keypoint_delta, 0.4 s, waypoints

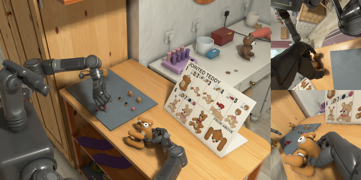R 57 987 937, -80 40 44, 46 -4 89, 28, tips 20 18 124, 14 77 126, 7 45 63, -10 43 55, -22 42 51. L -143 906 1069, 55 82 -13, 25 -2 97, 43, tips 15 -7 124, 15 -87 125, 6 -44 74, -10 -40 66, -21 -39 59. Base. Camera 1028, 0 61 80, 100 1 0

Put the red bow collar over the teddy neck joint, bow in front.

R500501501507500512493501485t501518497i503481497m500500500r500500500l500500500 L429542570526475516540474504t500501500i500500500m500500501r500501500l500500500 B500500500
